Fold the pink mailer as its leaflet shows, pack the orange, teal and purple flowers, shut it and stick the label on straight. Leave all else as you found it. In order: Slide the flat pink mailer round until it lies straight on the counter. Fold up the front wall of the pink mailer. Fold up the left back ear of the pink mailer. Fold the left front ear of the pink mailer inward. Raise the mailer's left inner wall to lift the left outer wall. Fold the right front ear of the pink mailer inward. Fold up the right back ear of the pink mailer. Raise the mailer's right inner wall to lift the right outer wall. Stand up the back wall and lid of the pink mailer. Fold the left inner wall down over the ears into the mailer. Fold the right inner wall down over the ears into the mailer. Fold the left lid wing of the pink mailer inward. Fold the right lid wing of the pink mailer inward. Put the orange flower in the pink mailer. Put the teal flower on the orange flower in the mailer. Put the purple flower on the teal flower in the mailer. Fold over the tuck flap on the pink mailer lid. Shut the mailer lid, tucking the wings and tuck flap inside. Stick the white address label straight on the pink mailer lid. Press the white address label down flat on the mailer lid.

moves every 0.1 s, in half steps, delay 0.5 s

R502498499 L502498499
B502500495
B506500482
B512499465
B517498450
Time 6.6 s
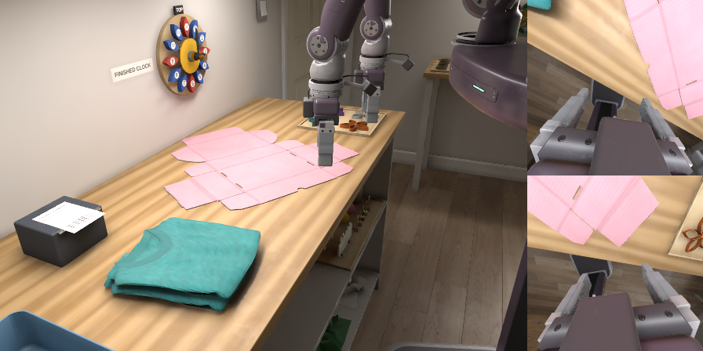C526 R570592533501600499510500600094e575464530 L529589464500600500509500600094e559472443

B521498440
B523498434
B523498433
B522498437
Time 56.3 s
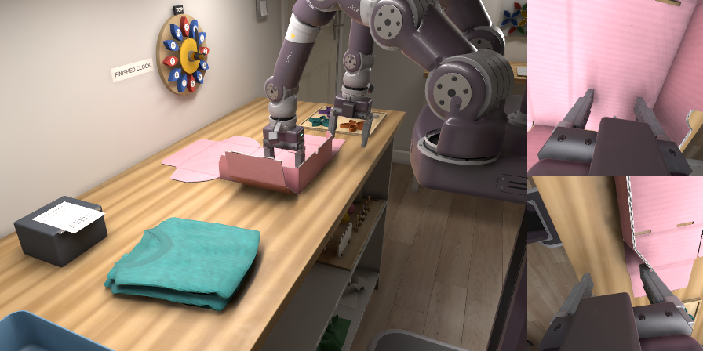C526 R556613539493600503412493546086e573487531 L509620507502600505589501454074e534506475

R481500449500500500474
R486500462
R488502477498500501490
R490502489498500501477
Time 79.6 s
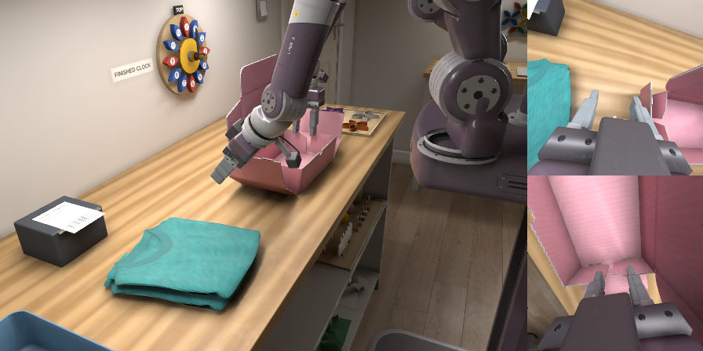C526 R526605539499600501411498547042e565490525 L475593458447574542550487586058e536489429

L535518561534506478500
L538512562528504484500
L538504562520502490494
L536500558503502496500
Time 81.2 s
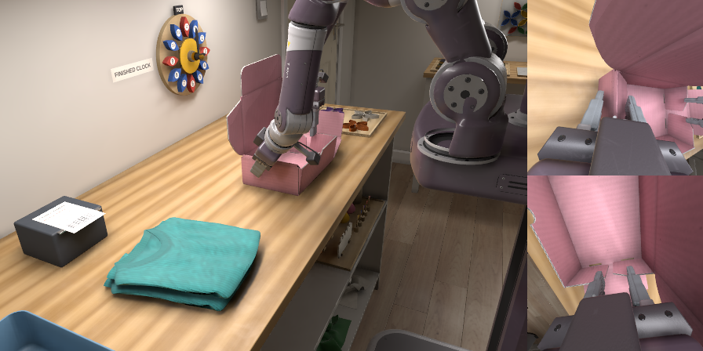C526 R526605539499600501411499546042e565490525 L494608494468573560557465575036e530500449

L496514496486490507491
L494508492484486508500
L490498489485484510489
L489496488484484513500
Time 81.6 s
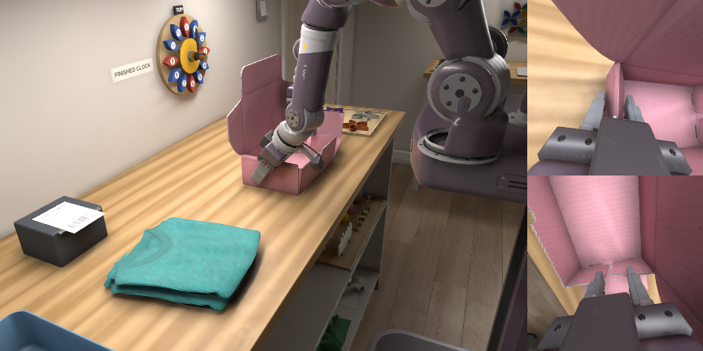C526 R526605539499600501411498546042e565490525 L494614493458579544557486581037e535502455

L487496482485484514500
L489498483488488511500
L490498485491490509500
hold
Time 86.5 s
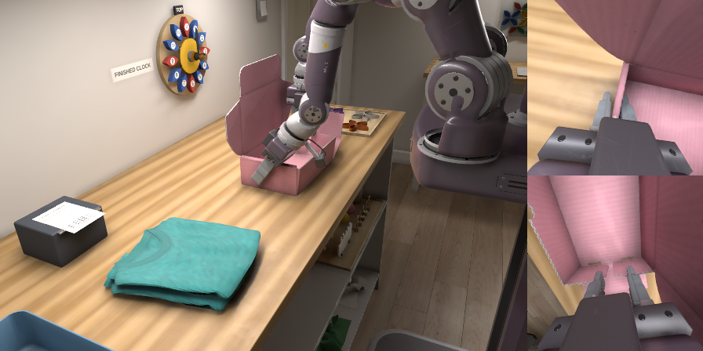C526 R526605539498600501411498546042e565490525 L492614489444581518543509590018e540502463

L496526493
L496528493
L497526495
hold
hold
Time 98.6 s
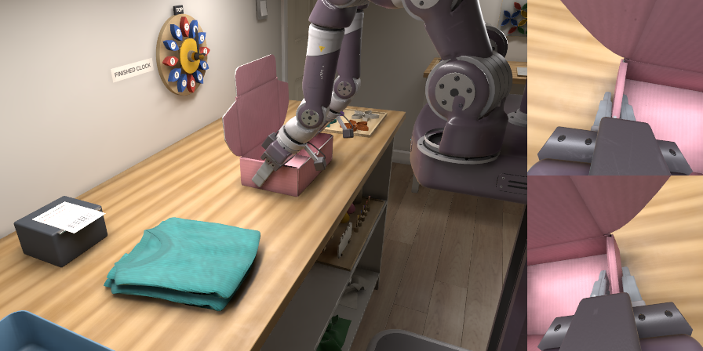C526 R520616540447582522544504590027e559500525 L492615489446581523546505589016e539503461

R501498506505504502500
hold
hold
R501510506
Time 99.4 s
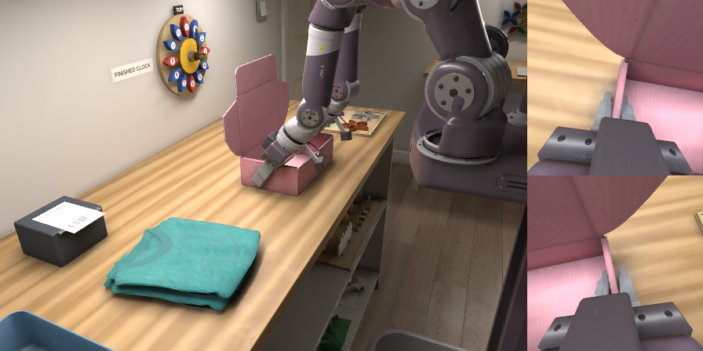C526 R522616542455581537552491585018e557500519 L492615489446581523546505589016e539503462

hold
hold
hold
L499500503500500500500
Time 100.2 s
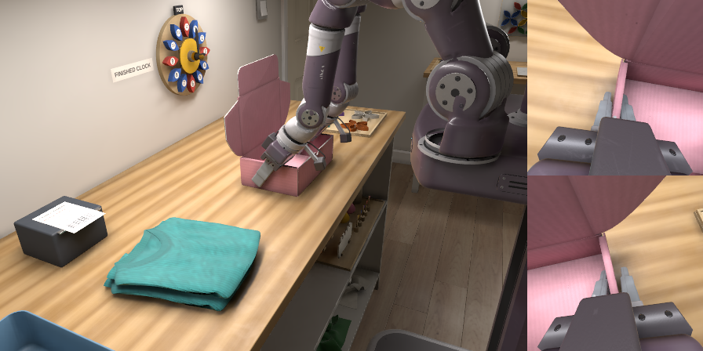C526 R523618543457582538553489584023e556501519 L492615489446581523546505589016e539503462

L498500501499500503518
hold
L499500503500500500500
hold
R498514505502498508492 L504494503
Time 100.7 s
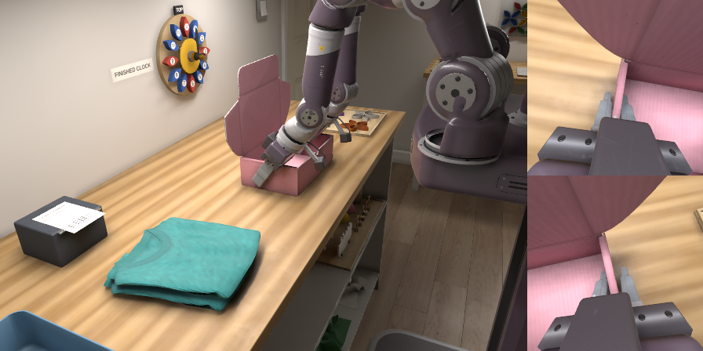C526 R523618542457582538553489584022e556501519 L492615489447581523546505589016e539503462

R496504497496494511500 L510484502499500503500
R496500497496494511500 L513458498499500503503
R498500501501496511500 L512424494
L508404489502500499500
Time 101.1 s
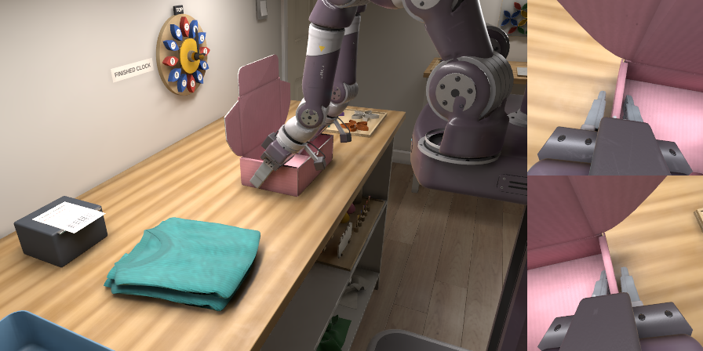C526 R523618542458582538553489584022e556501519 L492615489447581523546505589034e539503462

R500502500 L504402485503502496500
L494422483506504495492
L484460481508506494500
Re494510501 L478484480508506494500e513510451
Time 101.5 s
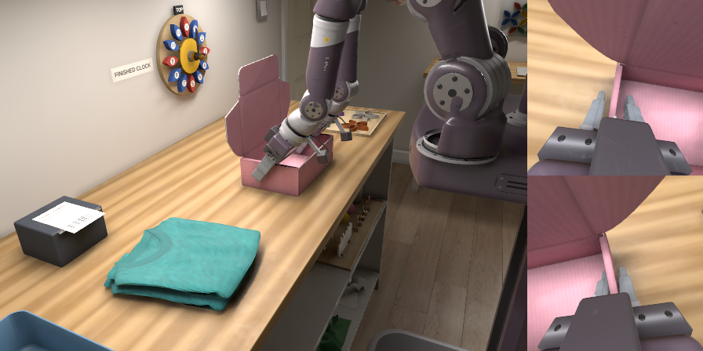C526 R522617542454583533551494586017e557500520 L494609489446581523546506589037e542499461

L474490475506504495500e503510461
Re494512501 L478490473506506495500e473488482
Re496510500 L480490479510506493500e454476494
L474494480511508490488
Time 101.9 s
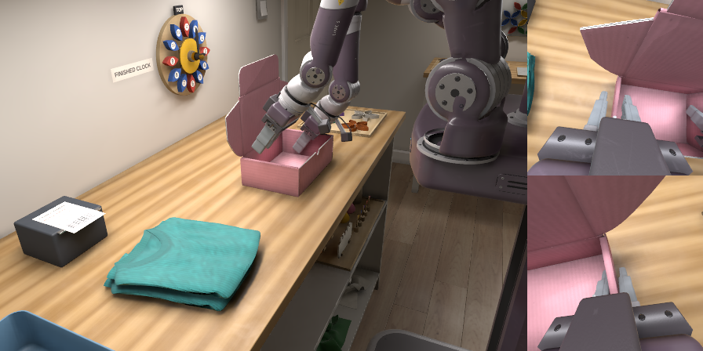C526 R522617542453582533551494586017e557501520 L494591486448581527548501588029e549484450

L457494477514512488500
L444492474519514484500
L436494488522516482491
L426496517524518481500
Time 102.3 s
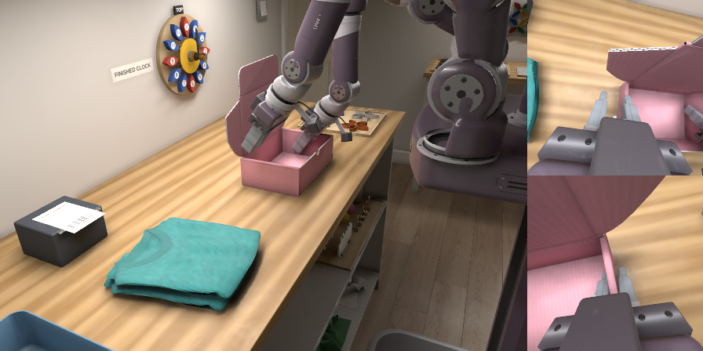C526 R522617542453582533551494586017e557501521 L488589481453582534552494585029e548484442

L435498549521520480494
L455498574520518481500
L492496569514512488500
L534496537
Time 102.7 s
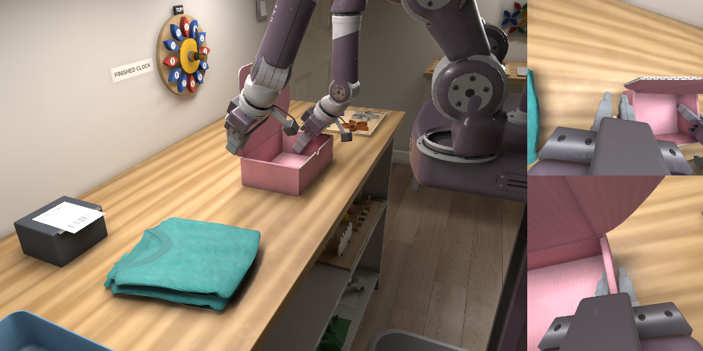C526 R522617542453582533551494586017e557501520 L478587476465581547557478579006e534481438

L560494503
R503504501502500504500 L566496480503500501500
L563498479
L562498489
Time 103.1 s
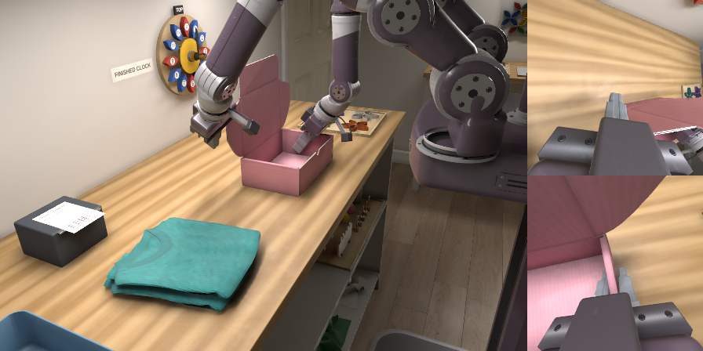C526 R522617541453582533551494586017e557501521 L466588487484577562562459566000e520491438

R502504504 L560498508
L556498530
L544498543
L529500548
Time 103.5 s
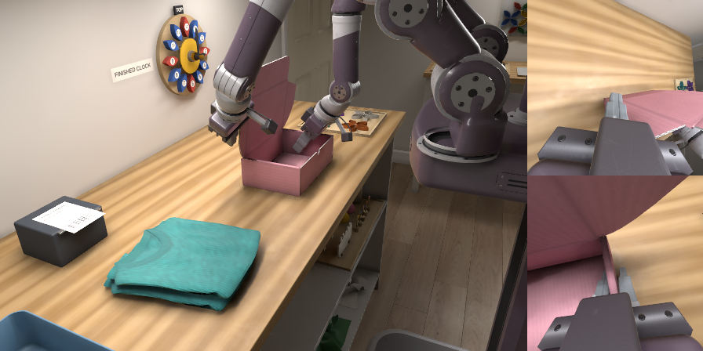C526 R522617541452582533550495586017e557501521 L477587486485575565563457565000e524488438

L517500538
hold
R497504499504502503507 L516502496
R497504499504500503507 L521500462
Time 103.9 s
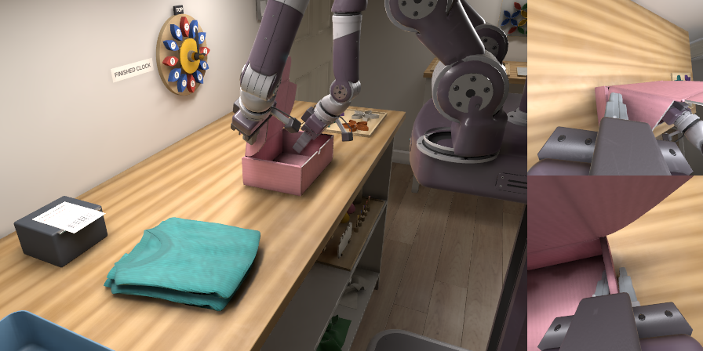C526 R522617541452582532549495587017e557501521 L489587489485575564563457565000e529484440

L520498456
L512498478
L503500496
hold
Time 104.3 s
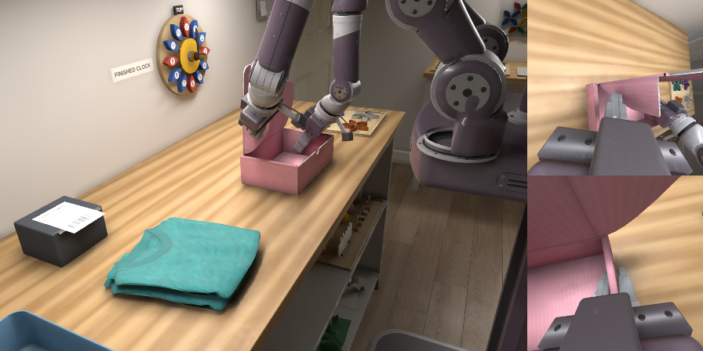C526 R522617542453582533550495586017e557500521 L492587495485575564563457565000e531484444

hold
hold
hold
L516508492488490511522
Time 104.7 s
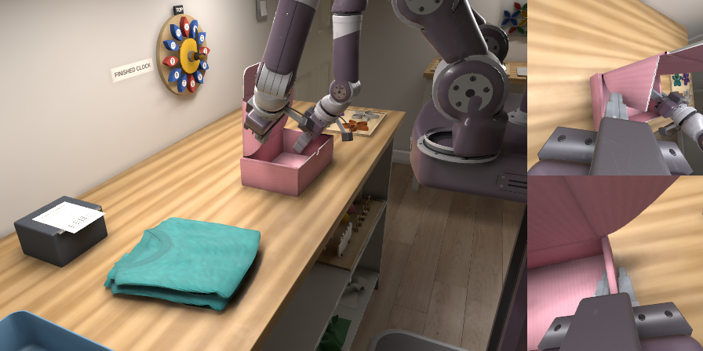C526 R522617541453582533550494586016e557501521 L495587488485575565563457564000e532482440

Re493510499 L532518484476480523500e556488519
L542522477471476526500
L534526478470476524514
L515534490473478522500
L500544500476482519500
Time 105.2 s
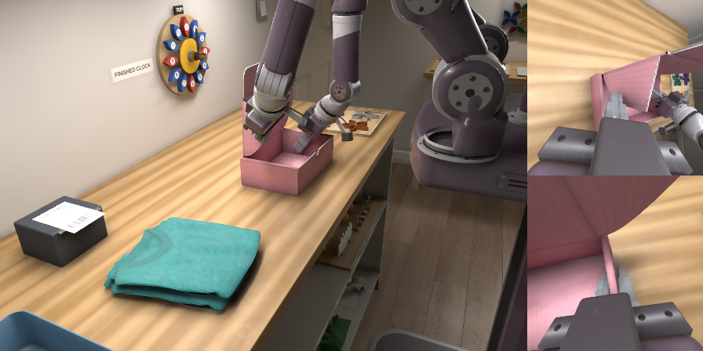C526 R522617541453582533550494586016e557501521 L495588488484575564563458566002e532482440

L493544504476482519500
L487550505480484514500
Re492510502 L478562509490492507500e487564531
L471564513
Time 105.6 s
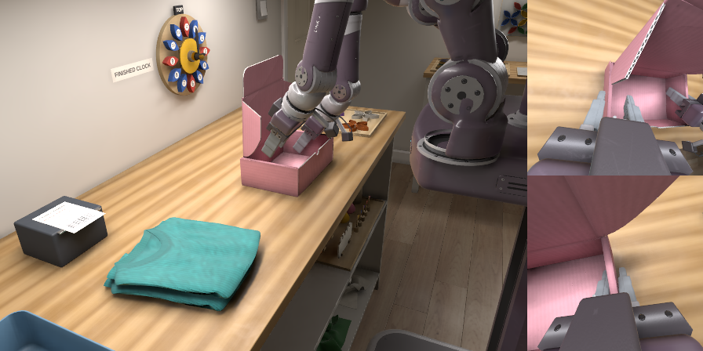C526 R522617541453582533550494586016e557500521 L502593485460581543555484582036e544481445

R499504503 L474552511
L481538507498498501486
L491528500496496502500
R499504503502502504518 L496516497497496504491
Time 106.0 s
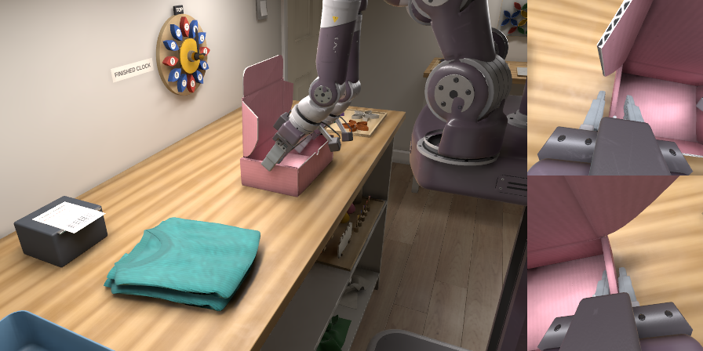C526 R522617541453582533550495586016e557500521 L499604486447581525546502589036e544489457

hold
L498506496499498503500
hold
R501498497
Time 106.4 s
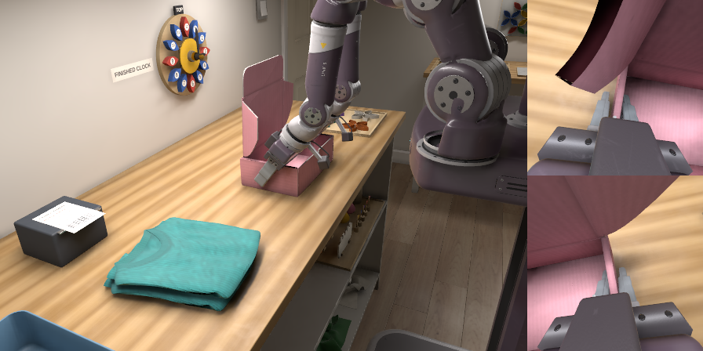C526 R522617541453582533550494586016e557500521 L494615488447581524545504589022e540501461

R505484493
R508456489
R510424493501500502503
R511404499 L500506496499498503497
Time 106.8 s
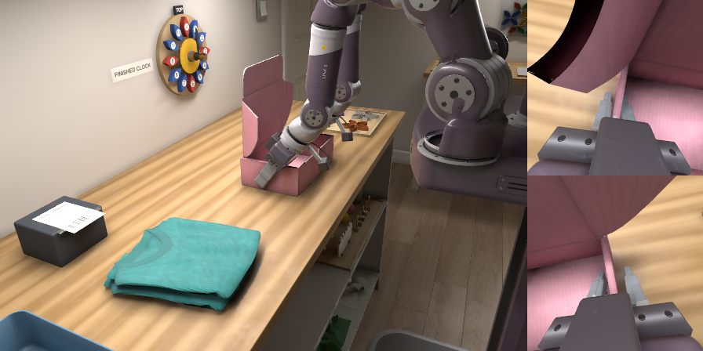C526 R522617542453582533551495586034e557501521 L494615488446581522544505589016e539502462

R512398505496498502500
R513418521491494505492 L500506496501500502500
R511450544483488506500
R512474559479486506500
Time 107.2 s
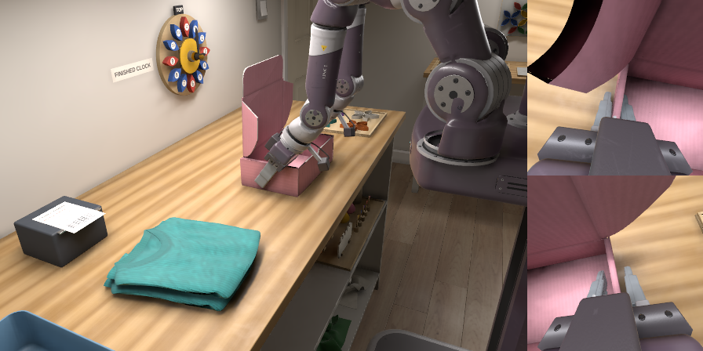C526 R523611540452581533551495586036e559497519 L494615488446581522544505589016e539502462

R509484563479486506488
R500488563479486506500
R495492561479486506500
R477494556477482507491
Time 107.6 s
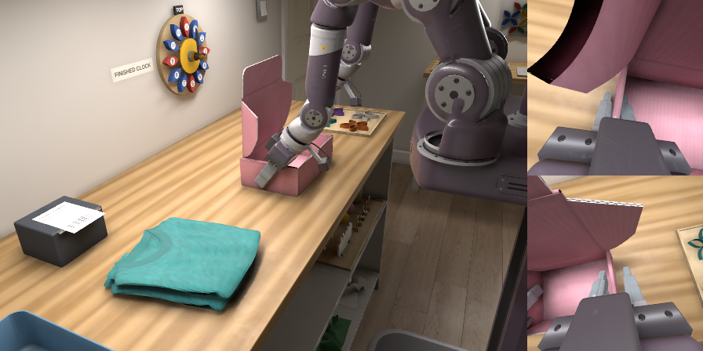C526 R526592543449581527548500588029e575480519 L494615488446581522544505590016e539503462

R447496549473480509500
R425498529471480508494
R412500495472482507500
R438498466482486505500
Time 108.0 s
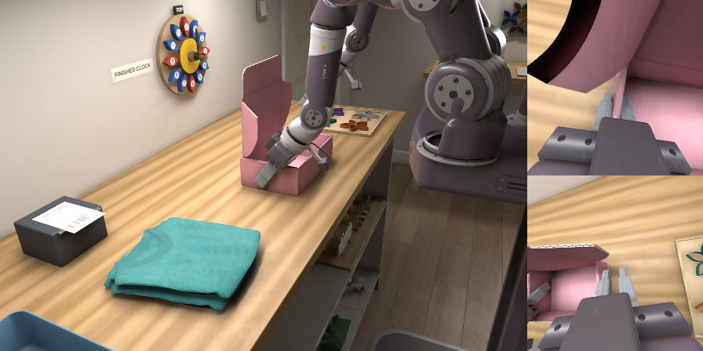C526 R526589557443582508538517591017e583479533 L494615488446581522544505590016e539502462

R490496449
R534496447
R553498453498500501500 L499506498
R551500454498500501500
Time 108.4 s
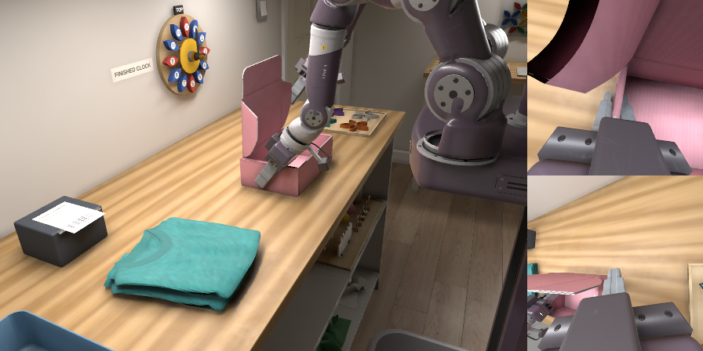C526 R514589566439577484524538589000e581487546 L494615488446581522544505590015e539502462

R543500452
R527500444 L498506496499498503500
R507498438
R489498438
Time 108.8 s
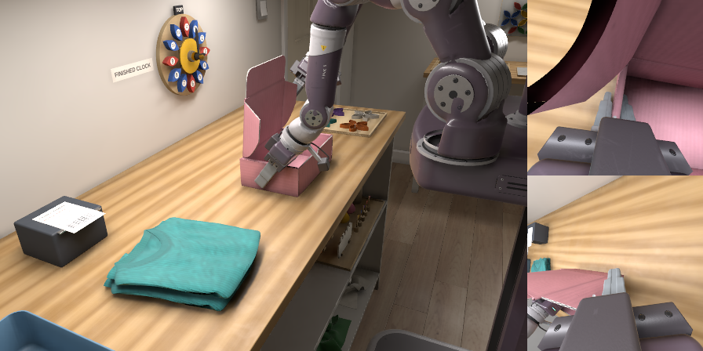C526 R514589557438575477520543588000e579489545 L494615488446581522544505589016e539502462

R475498450
R478500466
hold
R513500495
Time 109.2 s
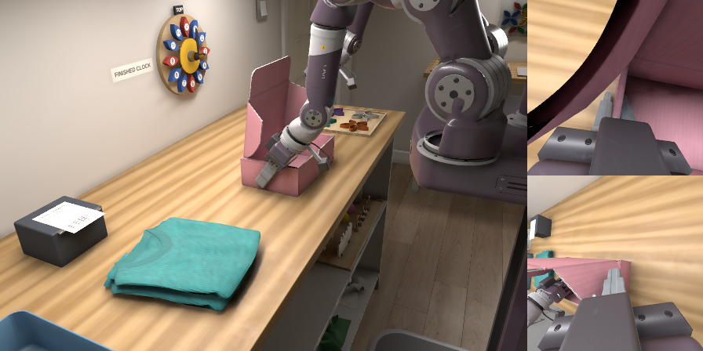C526 R521589547438575477520543588000e582484541 L494616488446581523545505589016e539502462

R542498503
R545498504
R524500503
hold
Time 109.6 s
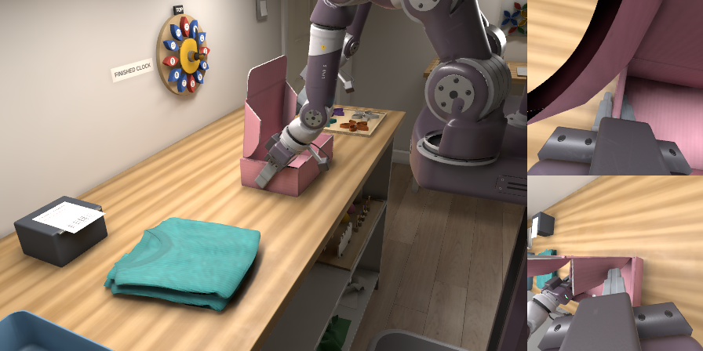C526 R517589539438575477520543588000e579483535 L494616488446581522545505589016e539502462

hold
hold
R539504498521514501510
R580510500542526499515
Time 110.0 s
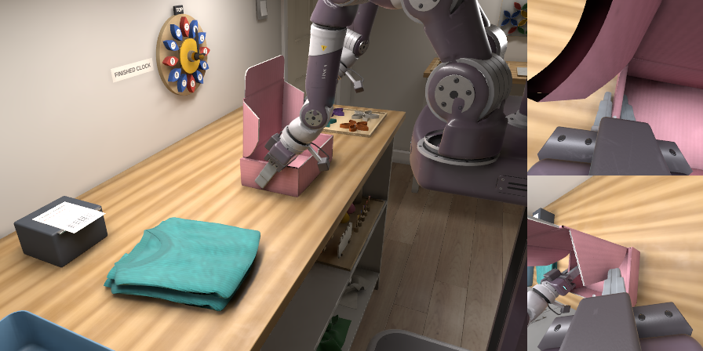C526 R524589539438575477520543588000e582482536 L494616488446581522544505589016e539502462

R606516505551534494500
R607520513551540490508
R602526538534538474500
R589532565505532453507
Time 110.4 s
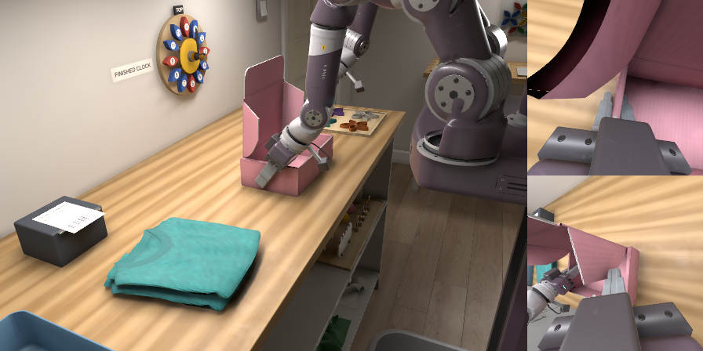C526 R525589540438575479520542588000e582482537 L494616488446581522544505589016e539502462

R567534580482528446500
R556532588471526447500
R549526583472522454508
R539520563477516467500
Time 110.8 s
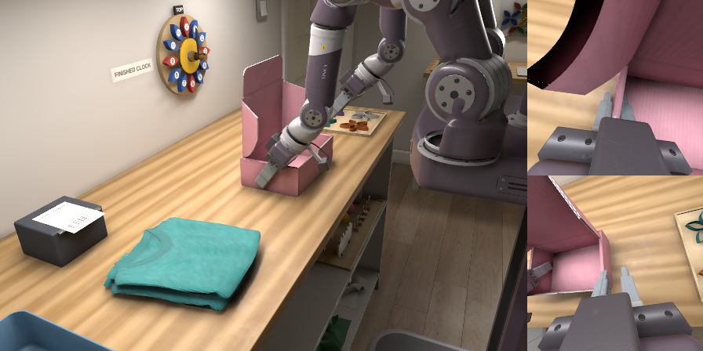C526 R547593542442579521545509589023e585478528 L494616488446581522544505589016e539503462

R531516552479512477500
R528514546481512480500
R524512539484510481500
R514506524492506488500
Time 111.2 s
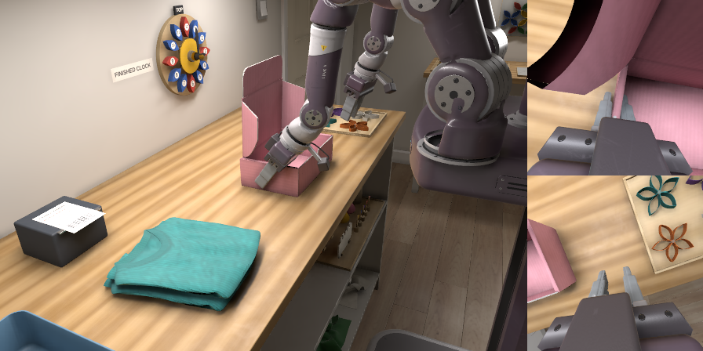C526 R560600559478596517563500578038e589478533 L494616488446581522544505589015e539502462

R506502508
hold
hold
R499498498500500500500
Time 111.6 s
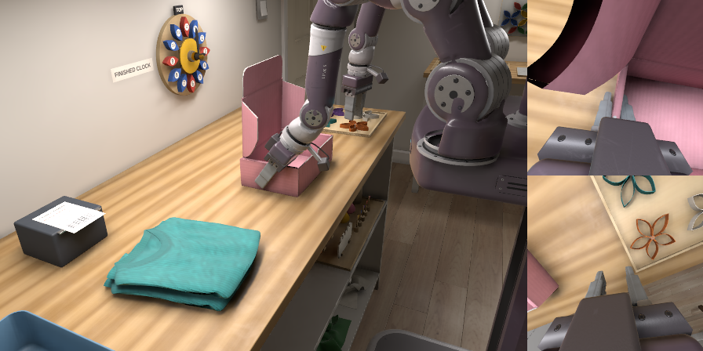C526 R567604570497600502569501572038e589483544 L494616488446581522544505589015e539502462

hold
R513502513
R537510537
R553518552
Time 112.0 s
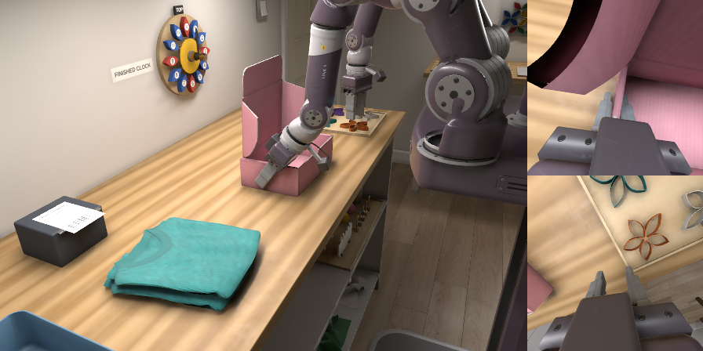C526 R568605572500600500571500571038e588485547 L494616488446581522544505589015e539502462

R555526555
R542536544
R522546522
R508546507
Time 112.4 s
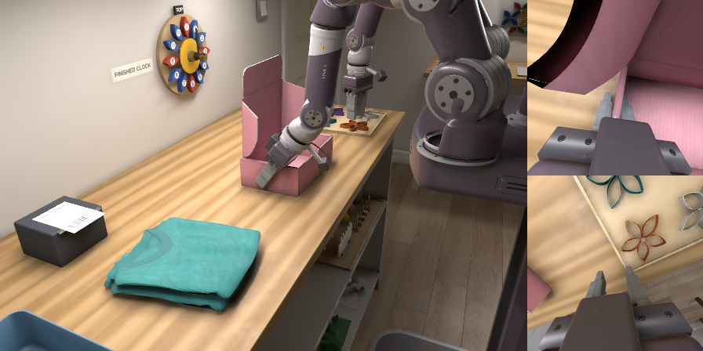C526 R570605574500600500571500571038e589485548 L494616488446581522544505589015e539502462

R502540499
R501526497
hold
R501500497
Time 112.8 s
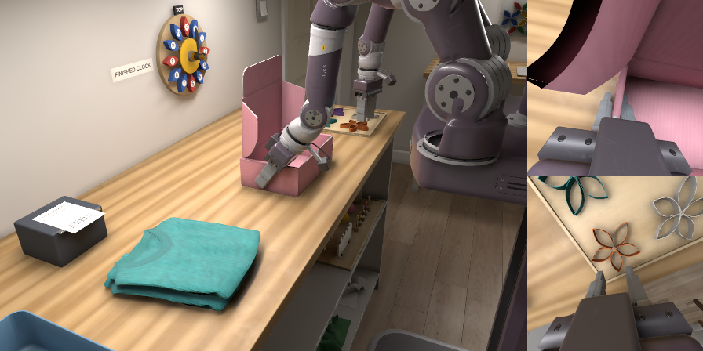C526 R580613585500600499571501571038e594490558 L494616488446581522544505589015e539502462

hold
R499498498500502500497
R499498498500502500496
hold
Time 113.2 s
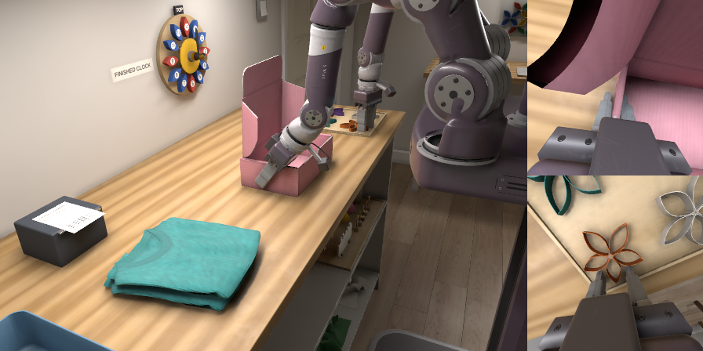C526 R580620585500600500571500571038e592497563 L494616488446581522544505589015e539502462

R501498497500500500497
hold
R502498499500500500497
hold
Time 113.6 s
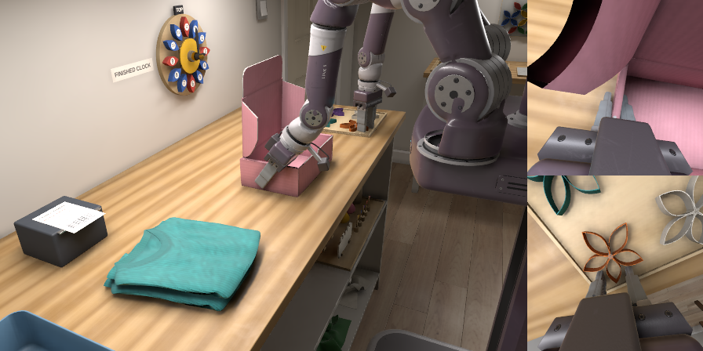C526 R580620585500600500571500570034e592497563 L494616488446581522544505589015e539502462

R499500498500500500497
hold
R499498498502500499497
hold
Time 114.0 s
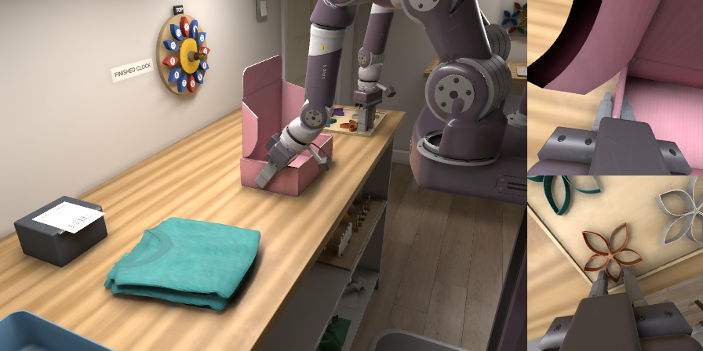C526 R580620585500600500571500570028e592497563 L494616488446581522544505589015e539502462

R501498497
hold
hold
hold
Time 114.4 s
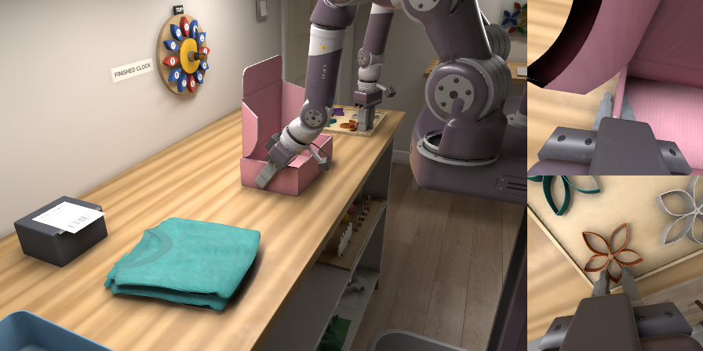C526 R580620585500600500571500570024e592497563 L494616488446581522544505589015e539502462

hold
hold
R501498497
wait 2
R501498497500500500497
R501498497500500500496
R499498498500500500509
R499498498500500500509
hold
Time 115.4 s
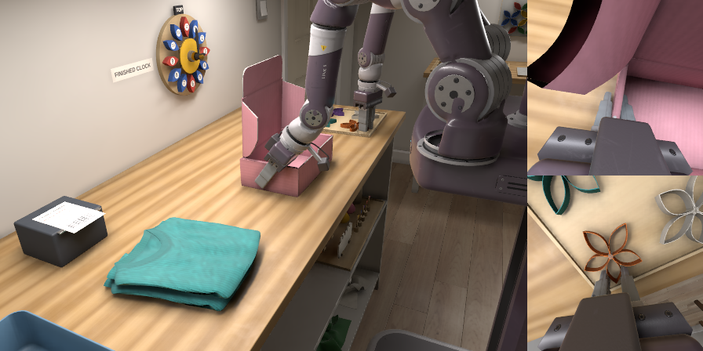C526 R581620585500600500571500570023e592497562 L494616488446581522544505589015e539502462

hold
R502484499
R501466497
R506432490
R508408480500498500509
R495412451500492500500
R477436420497486499500
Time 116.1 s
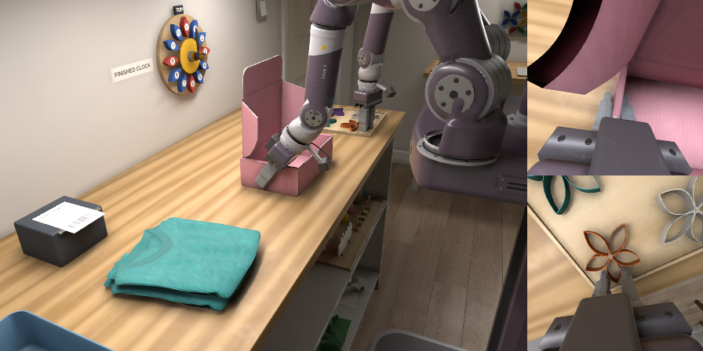C526 R580620585500600500571500570022e592497562 L494616488446581522544505589015e539502462

R462460403497482499500
R455476397498478501500e476468440
R453484394498476501500
R455486393498476501500
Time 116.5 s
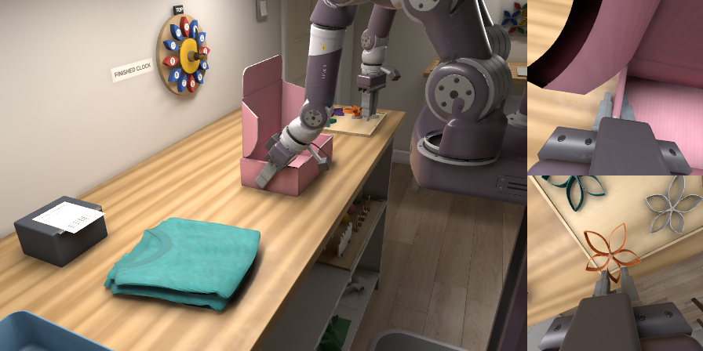C526 R581605582500600501570500571022e596487555 L494616488446581522544505589015e539502462

R454488396498476501500
R449486394496476502509
R443490396496476502500
R437494402496476502500
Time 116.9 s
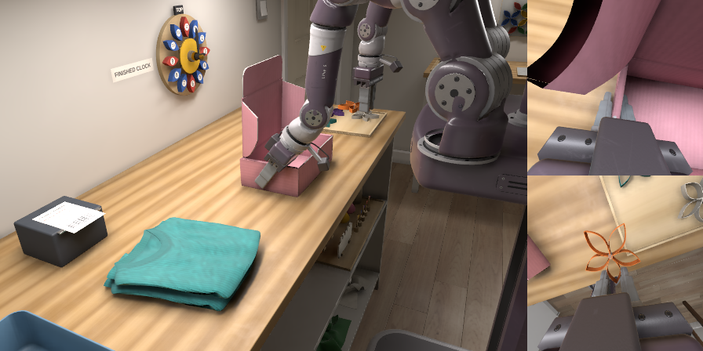C526 R573596561500600501559499580022e595477540 L494616488446581522544505589015e539502462

R427498409497476499500
R418502418497476499500
R408506425496476502500
R404508434497478504500
